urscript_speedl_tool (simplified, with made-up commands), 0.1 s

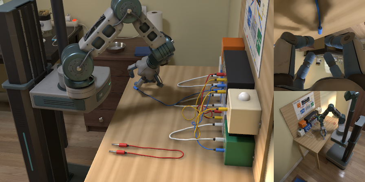R -24 703 1460, -40 71 58, -87 -50 0, 39, tips 0 -29 157, 29 0 158, 0 29 158, -29 0 157. Base. Camera 1551, -2 47 88, 100 5 0

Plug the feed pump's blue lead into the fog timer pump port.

speedl(in_tool([0.000, 0.000, 0.024, 0.00, 0.00, 0.00]), a=5)
rq_move(197)
set_thumb([0.000, 0.020, 0.000])
set_index([-0.020, 0.000, 0.000])
set_middle([0.000, -0.011, 0.001])
set_ring([0.020, 0.000, 0.000])
set_base([0.000, 0.000, 0.00])
